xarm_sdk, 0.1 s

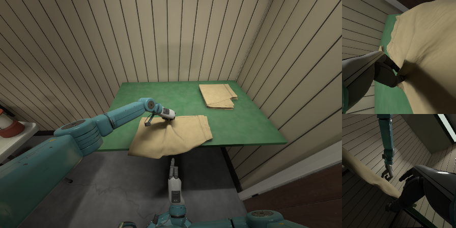R 349 -10 -4, 91 0 -42, 42 -1 91, 54, tips 15 -1 125, 15 94 126, 6 43 74. L 640 13 26, 43 1 -90, -3 100 0, 0, tips 15 -40 123, 16 -58 124, 6 -45 63. Base. Head 0 45. Camera 150 0 563, 71 0 -71, 0 -100 0
right.set_servo_cartesian([349.0, -9.9, -4.0, 114.7, -0.4, 90.0])
right.set_gripper_position(482)
right.move_thumb(15.1, -0.9, 124.5)
right.move_index(15.1, 94.0, 125.5)
right.move_middle(6.5, 43.2, 74.0)
left.set_servo_cartesian([639.8, 13.4, 26.4, -180.0, 25.2, -178.3])
left.set_gripper_position(0)
left.move_thumb(14.9, -40.1, 122.8)
left.move_index(16.4, -57.7, 124.3)
left.move_middle(6.4, -44.9, 62.6)
base.move(0.0, 0.0, 0.0)
head.move(-0.1, 45.0)

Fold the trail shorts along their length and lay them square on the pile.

right.set_servo_cartesian([348.8, -10.1, -3.9, 114.8, -0.4, 90.0])
right.move_thumb(15.2, -0.6, 124.5)
right.move_index(15.1, 94.2, 125.5)
right.move_middle(6.4, 43.2, 74.1)
left.set_servo_cartesian([644.4, 13.4, 26.9, -180.0, 25.3, -178.2])
left.move_thumb(18.7, -67.1, 109.7)
left.move_index(21.4, -30.2, 110.3)
left.move_middle(6.4, -45.0, 62.5)
head.move(-0.2, 45.0)
